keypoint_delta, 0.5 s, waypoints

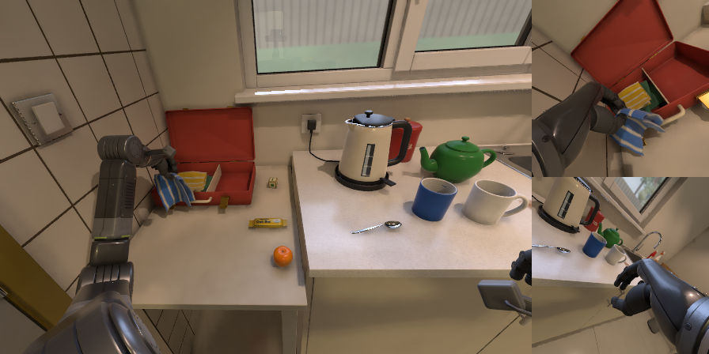R 365 331 185, 25 91 34, 54 -42 73, 20, tips 15 29 124, 23 64 125, 6 65 125, -10 40 66, -21 39 60. L -337 365 618, 0 97 23, -2 23 -97, 0, tips 15 -41 122, 24 -55 125, 5 -54 124, -10 -43 56, -22 -42 51. Base. Head 43 28. Camera 1354, -3 53 85, 100 6 0

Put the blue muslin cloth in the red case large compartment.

R501500500502499504497503497t500500500i500500500m500500500r500500500l500500500 L502508518500500500500500500t502489496i498507497m500504498r500500500l501501501 B500500500 E500500
